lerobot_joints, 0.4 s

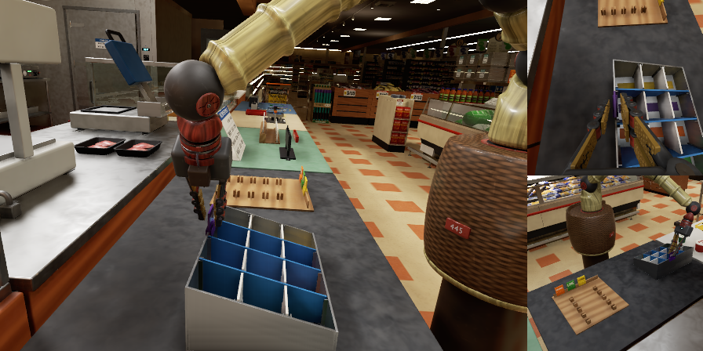R joints 1 54 25 48 -29 68 -52, 746 -135 149, -20 -45 -87, -91 41 0, 22. Torso joints 409. Camera 901 475 425, -38 -88 -30, -92 38 6
{"j1.pos": 0.8, "j2.pos": 54.4, "j3.pos": 24.8, "j4.pos": 47.9, "j5.pos": -29.2, "j6.pos": 68.0, "j7.pos": -51.9, "grip.pos": 17, "t1.pos": 408.8}

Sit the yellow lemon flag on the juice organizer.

{"j1.pos": 1.2, "j2.pos": 50.4, "j3.pos": 25.3, "j4.pos": 50.6, "j5.pos": -29.2, "j6.pos": 68.6, "j7.pos": -52.6, "grip.pos": 17, "t1.pos": 408.8}
